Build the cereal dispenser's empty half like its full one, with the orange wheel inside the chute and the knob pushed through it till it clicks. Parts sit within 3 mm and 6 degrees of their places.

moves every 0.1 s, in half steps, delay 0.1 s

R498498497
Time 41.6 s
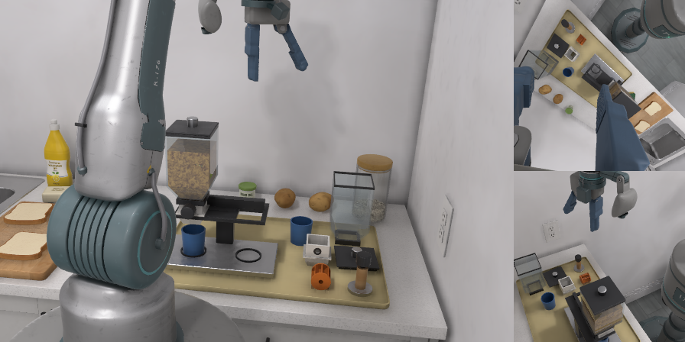C520 R500551523500600499405500470090e466482434

R506512498
R520532501
R536558502500498500500
R546580503500494500460
R549594500502486499460
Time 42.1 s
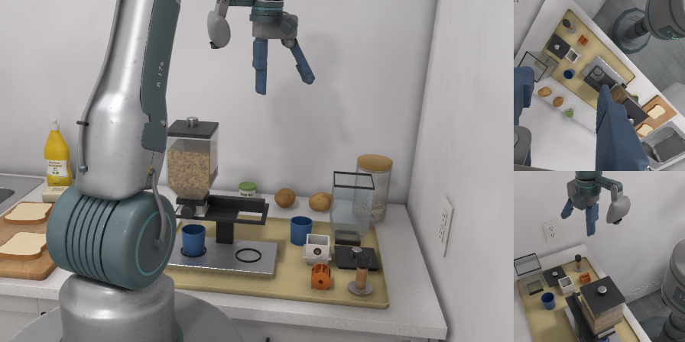C520 R507563524499600499405499468076e469484438

R547598497502476499460
R543598495502466499466
R542600493502462499500
R540602492502460499500
R539600490501458497500
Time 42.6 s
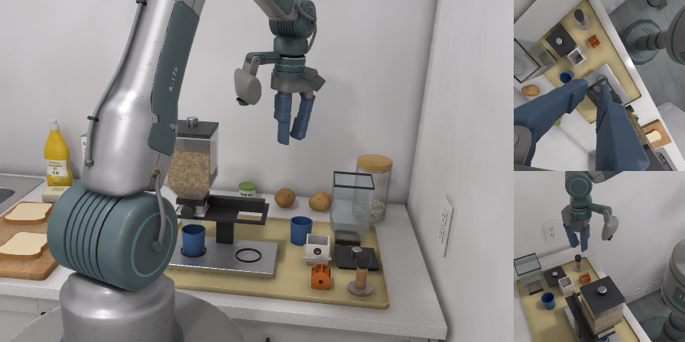C520 R519590523499600499419499441017e477489446

R536600490501458497500
R534600489502456499500
R535602488502454499500
R536602490502452499500
R537602497502452499500
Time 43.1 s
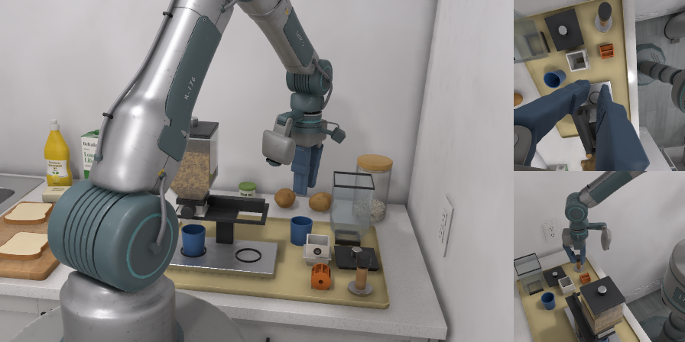C520 R529618521499600500450499413017e487497456

R541598506502450499500
R541586518501452497500
R539570529501458497500
R528550527502472499500
R514536517
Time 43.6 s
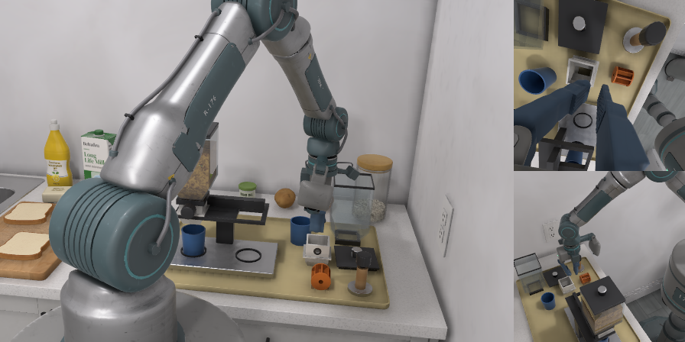C520 R539640526499600500487500401017e498512467

R503518505
R500504500
R499498498
hold
hold
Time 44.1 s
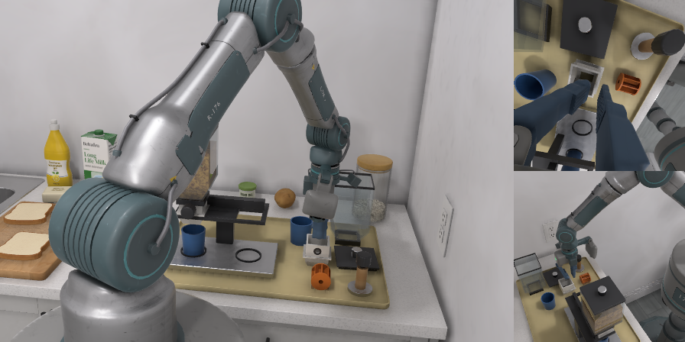C520 R540643527500600500488500401017e499514469

hold
R498494497
R497492495
hold
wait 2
R499514498
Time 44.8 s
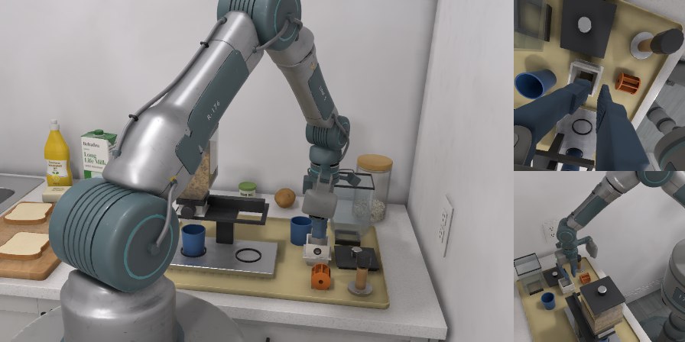C520 R540643527500600500487500401017e499514468

R497530499497498499500
R497540499
R497540499
R499534498
R501528497
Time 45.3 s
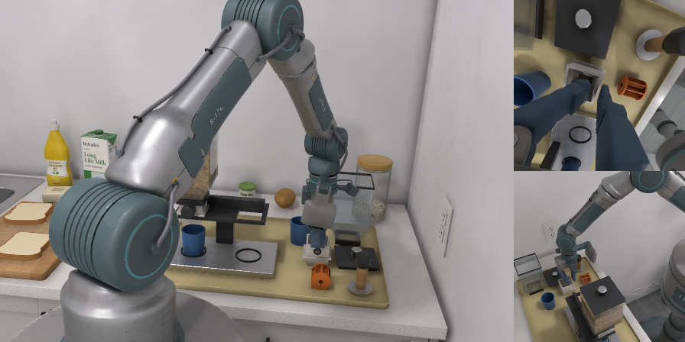C520 R539652527500600499488499401017e501520472

R499520498
R499514498500500500483
R498506501
hold
R499498498
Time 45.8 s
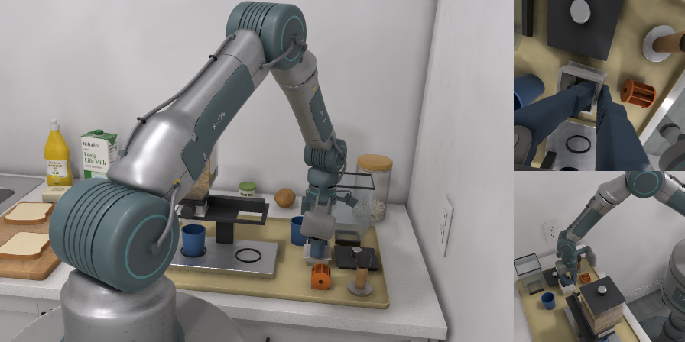C520 R540656528500600499488499401003e502522474

hold
hold
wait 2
R499480498
R495458496
R484434491
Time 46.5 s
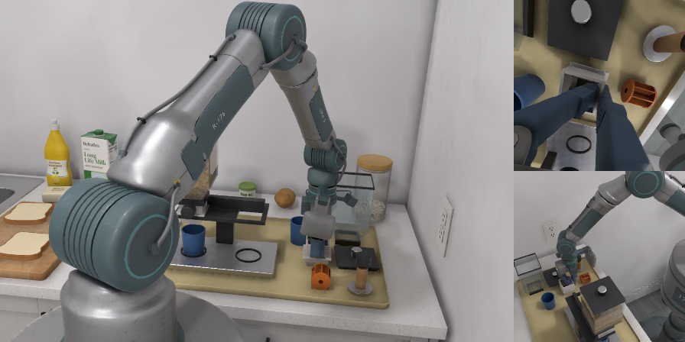C520 R540654528500600499488499401003e501520473

R469422483
R455416473
R446414467
R441412467501500502500
R440412473
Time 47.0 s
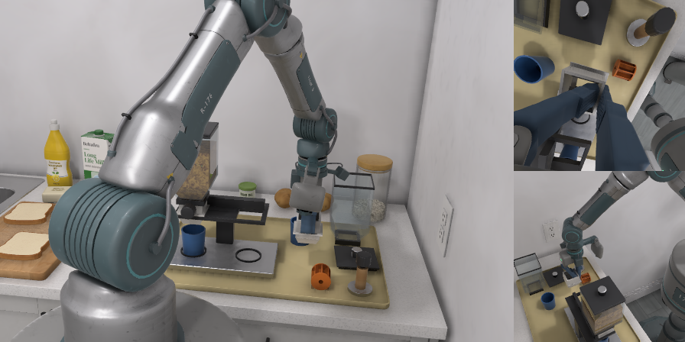C520 R529634522500600499488500401003e490503462

R435416484
R425426496
R415444510500500500500
R409464519
R415490522
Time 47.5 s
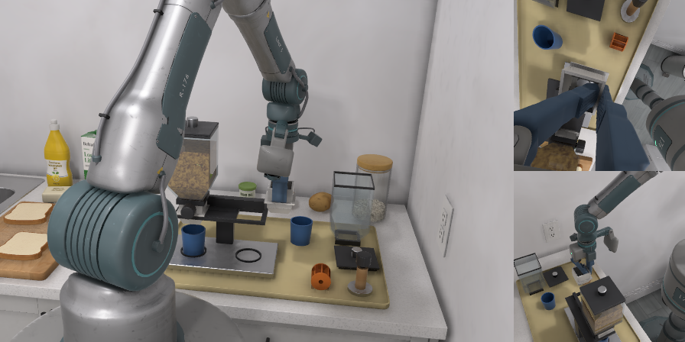C520 R510616522501600500488500401003e476492454

R430512519
R457524512
R479522505
R492512498
hold
